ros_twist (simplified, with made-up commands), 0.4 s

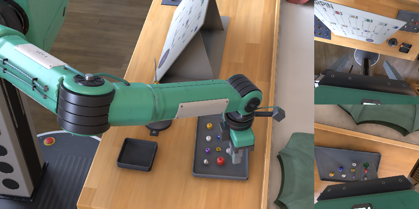R 675 -296 893, 0 0 -100, 33 -94 0, 16. L 420 80 1219, 0 0 -100, 0 -100 0, 110. Camera 652 -1160 1901, -14 70 -70, 99 16 -3

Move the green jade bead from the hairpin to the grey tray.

right_twist: {linear: {x: 0.000, y: 0.000, z: -0.050}, angular: {x: 0.00, y: 0.00, z: 0.00}}
right_gripper: {position: 0.011}
left_twist: {linear: {x: 0.000, y: 0.000, z: 0.000}, angular: {x: 0.00, y: 0.00, z: 0.00}}
left_gripper: {position: 0.110}
